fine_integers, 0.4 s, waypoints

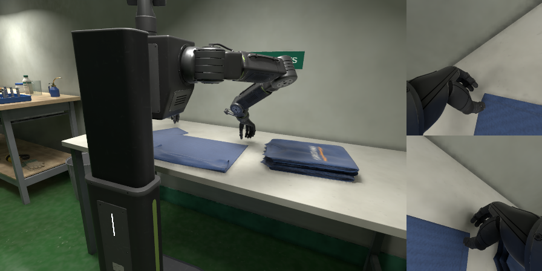R 561 -226 52, -5 3 -100, 92 -38 -5, 33, tips 13 16 104, 18 62 105, 3 62 105, -11 63 102, -24 64 92. L 705 273 50, -6 -2 -100, -98 -21 6, 33, tips 12 -16 105, 18 -62 105, 3 -62 105, -10 -63 102, -23 -64 92. Base. Camera -581 -462 408, 88 37 -30, 39 -92 1
56131,-22638,5151,-25699,-17177,356,3308,1270,1641,10446,1786,6228,10520,335,6190,10549,-1064,6288,10207,-2363,6439,9210,70498,27315,5040,24055,-19445,-541,3346,1246,-1614,10475,1774,-6217,10543,324,-6223,10540,-1040,-6290,10207,-2311,-6401,9217,0,0,0

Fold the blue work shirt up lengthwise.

55992,-23191,1178,-26527,-15754,472,3277,1256,1692,10446,1789,6218,10521,332,6183,10552,-1067,6339,10207,-2357,6424,9211,70874,26821,1136,24711,-18523,-567,3311,1236,-1626,10475,1777,-6169,10545,321,-6174,10542,-1042,-6277,10207,-2304,-6386,9218,-7,3,1
